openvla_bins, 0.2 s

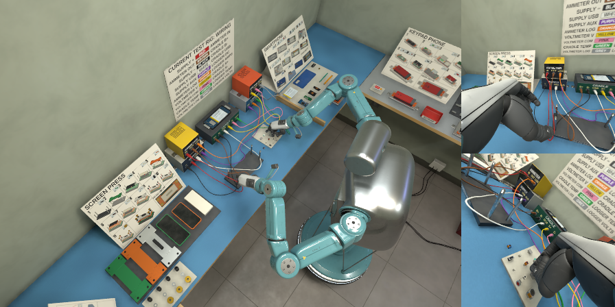R 236 -102 1750, -16 49 86, -96 -30 -1, 0, tips 21 44 80, 18 45 123, 6 43 75. L 74 106 1406, 4 -5 100, 100 6 -4, 32, tips 15 -14 125, 15 -79 125, 6 -43 74. Base. Camera 1474, -1 -53 -85

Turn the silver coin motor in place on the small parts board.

126 126 126 128 128 128 0 128 128 128 128 128 128 128 128 128 128 128 128 128 128 128 85 128 128 128 128 128 128 128 128 128 128 128 128
